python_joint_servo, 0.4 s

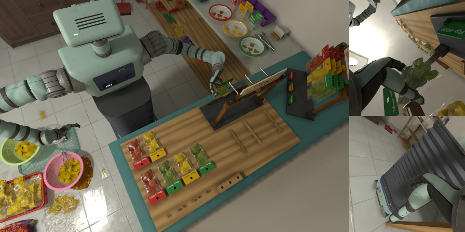R joints -20 99 -47 123 -75 35 38, 63 -378 696, 1 0 -100, -50 87 -1, 81, tips 13 -10 103, 18 89 104, 3 90 105. L joints -19 38 44 113 -73 70 4, 380 461 967, 100 0 -4, 0 100 2, 77, tips 14 7 104, 18 -84 105, 3 -80 106. Torso joints 204. Base. Camera 663 -43 1749, -33 24 -91, 51 86 4
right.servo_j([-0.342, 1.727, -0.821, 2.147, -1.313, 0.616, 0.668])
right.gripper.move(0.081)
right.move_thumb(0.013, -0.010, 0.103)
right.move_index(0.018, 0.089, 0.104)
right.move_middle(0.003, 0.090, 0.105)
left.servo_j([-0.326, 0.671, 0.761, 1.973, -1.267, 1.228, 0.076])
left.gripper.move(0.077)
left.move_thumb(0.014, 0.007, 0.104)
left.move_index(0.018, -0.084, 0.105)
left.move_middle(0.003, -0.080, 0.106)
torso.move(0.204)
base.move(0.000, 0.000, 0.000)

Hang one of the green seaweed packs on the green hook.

right.servo_j([-0.341, 1.726, -0.822, 2.146, -1.314, 0.617, 0.668])
left.servo_j([-0.294, 0.713, 0.761, 1.975, -1.268, 1.197, 0.139])
left.gripper.move(0.061)
left.move_thumb(0.013, 0.001, 0.105)
left.move_index(0.018, -0.079, 0.106)
left.move_middle(0.003, -0.078, 0.106)
